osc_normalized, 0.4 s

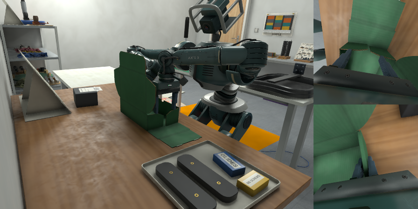R 479 -90 41, 60 3 -80, 0 -100 -3, 14. L 459 148 83, 0 -1 -100, 100 -1 0, 81. Base. Camera 965 807 399, -54 -77 -34, -82 56 3

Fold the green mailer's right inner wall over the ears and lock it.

[0.000, 0.002, -0.116, 0.000, 0.000, 0.000, 0.86, 0.000, 0.000, 0.000, 0.000, 0.000, 0.000, -0.49, 0.000, 0.000, 0.000]
